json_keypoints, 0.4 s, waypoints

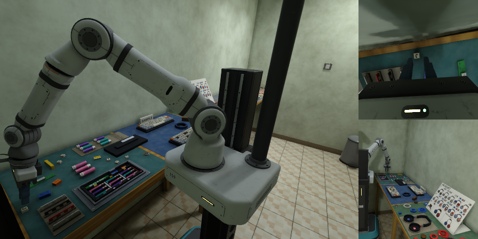R 566 -347 48, 20 2 -98, 6 -100 -1, 25. Base. Camera 529 336 523, -66 -66 -36, -71 70 3
{"arm": {"points": [541.1, -349.0, 165.9, 564.2, -324.4, 48.6, 566.8, -369.1, 48.3]}, "base": [0.0, 0.0, 0.000]}

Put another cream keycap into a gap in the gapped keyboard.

{"arm": {"points": [545.3, -343.8, 132.3, 568.4, -319.2, 15.0, 571.1, -363.9, 14.7]}, "base": [0.1, 0.0, 0.000]}
